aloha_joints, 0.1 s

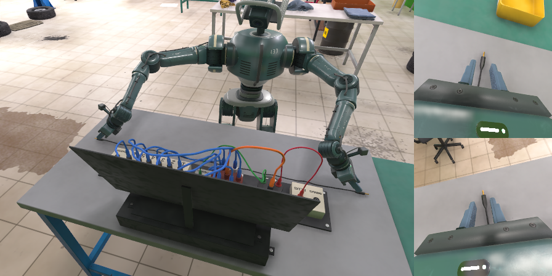R joints 95 71 -123 63 58 -74 -73, 399 -736 47, -16 -69 -71, -98 20 2, 32. L joints 91 22 -120 54 66 -83 -63, 630 361 45, 15 69 -71, 98 -21 1, 32. Torso joints 434. Base. Camera 1252 -186 779, -76 -4 -65, -6 100 1
[1.582, 0.387, -2.101, 0.944, 1.155, -1.452, -1.093, 0.29, 1.659, 1.242, -2.154, 1.103, 1.009, -1.284, -1.275, 0.29, 0.434, 0.000, 0.000, 0.000]

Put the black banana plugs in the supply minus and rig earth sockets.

[1.549, 0.384, -2.130, 0.880, 1.164, -1.390, -1.118, 0.29, 1.586, 1.208, -2.154, 0.993, 1.054, -1.208, -1.295, 0.29, 0.435, 0.000, 0.000, 0.000]
